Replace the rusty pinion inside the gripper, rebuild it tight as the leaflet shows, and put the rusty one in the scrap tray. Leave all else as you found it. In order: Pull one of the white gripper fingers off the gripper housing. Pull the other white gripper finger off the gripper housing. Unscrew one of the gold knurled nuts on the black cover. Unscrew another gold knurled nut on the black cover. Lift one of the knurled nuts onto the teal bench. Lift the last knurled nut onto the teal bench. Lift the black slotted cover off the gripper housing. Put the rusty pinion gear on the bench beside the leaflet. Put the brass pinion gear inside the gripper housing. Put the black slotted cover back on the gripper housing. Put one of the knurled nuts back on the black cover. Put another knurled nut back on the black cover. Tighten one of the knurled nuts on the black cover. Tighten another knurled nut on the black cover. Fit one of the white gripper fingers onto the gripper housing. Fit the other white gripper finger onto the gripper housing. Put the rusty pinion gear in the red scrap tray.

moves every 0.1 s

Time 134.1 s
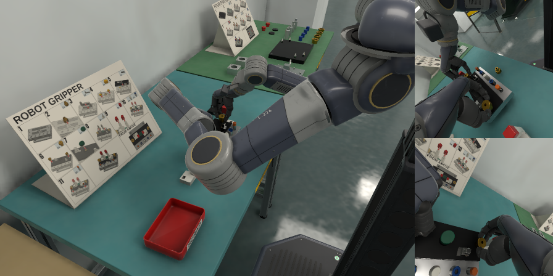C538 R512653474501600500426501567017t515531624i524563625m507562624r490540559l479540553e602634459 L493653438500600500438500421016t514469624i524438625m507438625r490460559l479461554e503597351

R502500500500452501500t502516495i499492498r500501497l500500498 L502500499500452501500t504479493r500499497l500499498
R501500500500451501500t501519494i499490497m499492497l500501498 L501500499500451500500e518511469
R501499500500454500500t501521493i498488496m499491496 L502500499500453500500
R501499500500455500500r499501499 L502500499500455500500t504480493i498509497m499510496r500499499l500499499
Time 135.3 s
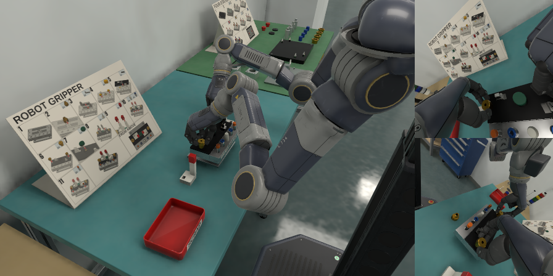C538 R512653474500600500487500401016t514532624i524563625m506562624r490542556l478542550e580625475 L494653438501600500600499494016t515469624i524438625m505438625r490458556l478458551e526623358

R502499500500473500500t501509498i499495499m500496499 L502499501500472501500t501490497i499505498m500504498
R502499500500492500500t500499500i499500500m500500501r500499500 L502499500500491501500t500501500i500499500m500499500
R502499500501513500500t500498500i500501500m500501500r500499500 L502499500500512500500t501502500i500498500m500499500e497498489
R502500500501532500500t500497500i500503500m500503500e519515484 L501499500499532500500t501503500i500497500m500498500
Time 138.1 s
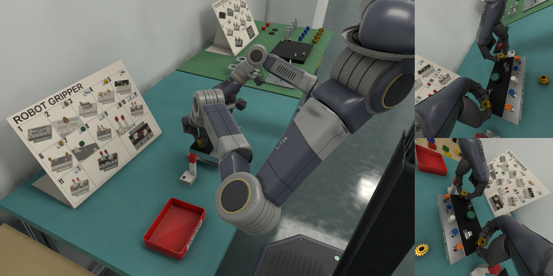C538 R512653474500600500406500467016t515532624i523564625m506563624r490542558l479540553e602634461 L494653437500600500539499408016t516468623i523437625m506438625r490459559l479460553e516608336

R501499500499451500500 L502499501500451500500
R501499500500448500500 L502499501500448501500
R501499500500447500500t500519493r500501499l500501499 L502499501500446501500t502481494r500499499l500499499
R501499500500448500500 L502499501500447501500e507515547
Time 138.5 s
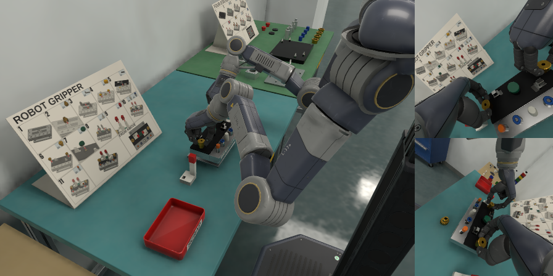C538 R512653474500600500457500410016t514532624i523564625m506563624r490543556l478541551e587629470 L494653438501600500593499463016t516469624i524437625m506438625r490458557l478459551e527622349

R501499500499452500500 L502499501500452501500
R501499500499459500500t501516494i499491497m500493497 L502499501500458501500t502483494i498508497m500508497r500499499
R502499500500476500500t501507498i500496499m500497499 L502499501499475501500t501493498i499503499m500503499
R502499500501496500500t500499500i500501500m500501500 L502498501499495501500t500501500i500499500m500499500r500501500
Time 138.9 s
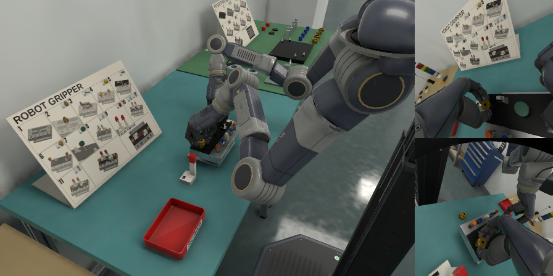C538 R512653474500600500504500400017t514531624i524564625m506564624r490543556l478542551e575622477 L494653438500600500600500510018t515470624i524437625m506437625r490457556l478458551e526623365

R502499500500518500500t500498500i500502500m500502500 L502499500500517500500t501502500i501498500m500498500r500501501e499499485
R502499500500536500500t500498500i499502500m500502500 L501499499500535500500t501502500i500497500m500498500
R502499499501546500500 L501499499500545500500i500498500e502496458
R501500499501551500500i500501500 L501499500500550500500t500501500
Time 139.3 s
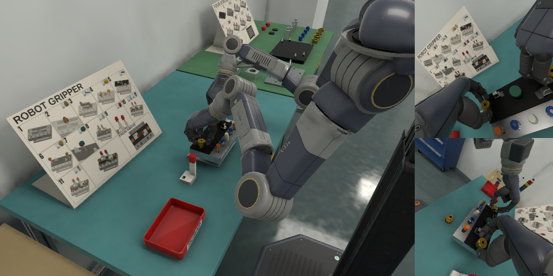C538 R512652474501600500450501413022t514529624i523566625m506567625r490543556l478542551e584628472 L494652438500600499590500457023t516472624i524434625m506434625r490458557l478458551e527623353

R501500500500552501500i500499500 L501499499500553500500e487480458
R501500500500552501500 L501500499501553500500m500500499
R501500500500551500500 L501500499501551499500
R501499500500548500500 L500499500500548499500
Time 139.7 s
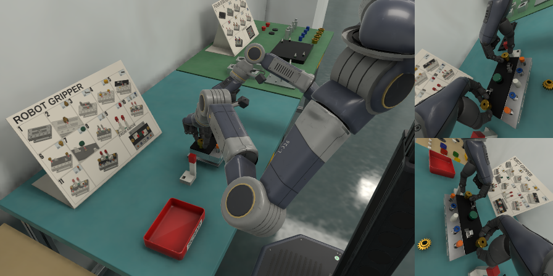C538 R512653474501600500404501474022t514529624i523566625m506566625r490543556l478542551e600634462 L494653437500600499533499406023t516472624i524434625m506434625r490458557l478458551e519611338

R501499500500545501500 L500499500500545499500
R501500499500544501500m500499500 L500499500500544499500
R501500499500545500500 L500498501501545500500
R501500500500547500500i500499499 L500498501501548500500m500501500
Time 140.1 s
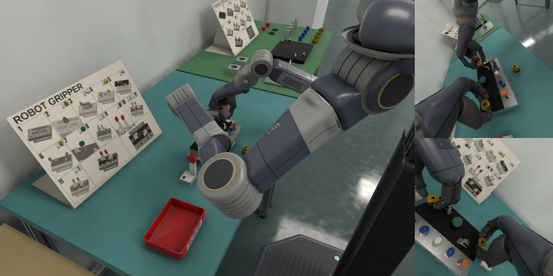C538 R512653474500600500409500541021t513529624i523566625m506565625r490543556l478542551e607635459 L494653437499600499466499406023t516472624i524434625m506434624r490458557l478458551e508600340

R501500500500549500500t502502501i501496500m501497501r500497510l501497509 L501499501500549499500t499498501i500503501m501498501r500501509l501503509
R501499500500546500500t502503500i500499500m500499500 L501499501500545499500t499497501i500504501
R501499500500538500500t502511497i499495499m500496498r500499506l501499505 L501499501501538500500t499496500i500504500e486486536
R501499500500522500500t503520493i498492497m499492496r500501498l500501498 L501498501501522500500t500495499i499503499m500504500l500500501
